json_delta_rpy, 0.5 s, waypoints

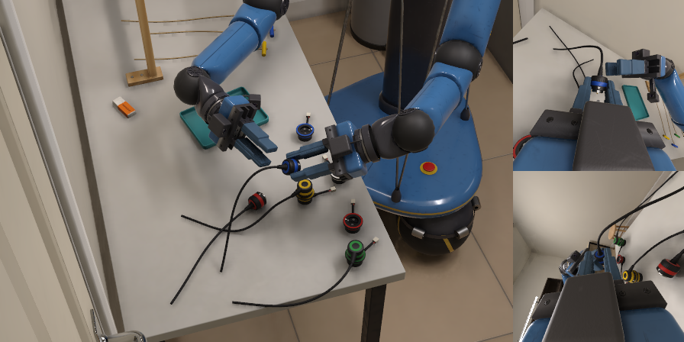R 742 21 146, 35 93 -7, 41 -22 -88, 22. L 729 80 129, 48 -80 -36, -69 -60 39, 29. Camera 1650 583 1311, -56 -36 -75, -50 87 -4

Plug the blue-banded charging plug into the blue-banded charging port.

{"right": {"position": {"x": 14.2, "y": 34.9, "z": -1.2}, "rotation": {"roll": 0.0, "pitch": 0.0, "yaw": 0.5}}, "left": {"position": {"x": 0.2, "y": -0.3, "z": 0.6}, "grip": 0.00}}
